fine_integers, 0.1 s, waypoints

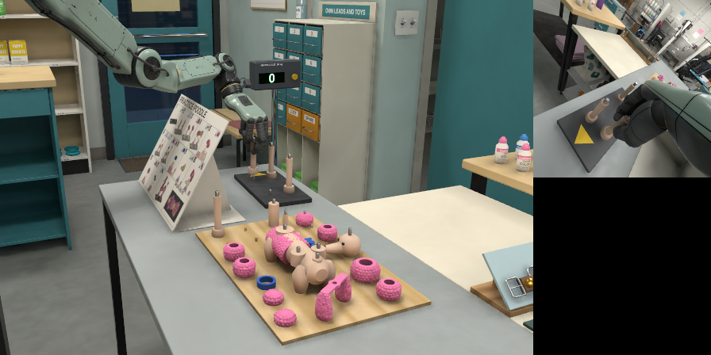R 645 311 896, 0 -1 -100, 44 -90 1, 9, tips 20 41 148, 31 68 150, 9 70 149, -14 51 68. Camera 206 -1209 1327, 29 90 -32, 95 -30 0
64507,31112,89588,30550,7033,-8,895,1953,4116,14800,3104,6812,14977,854,7029,14930,-1358,5088,6753

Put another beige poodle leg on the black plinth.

64533,31175,89518,30434,7019,57,0,2037,5019,14559,3023,6405,14837,822,6592,14741,-1353,5012,6880
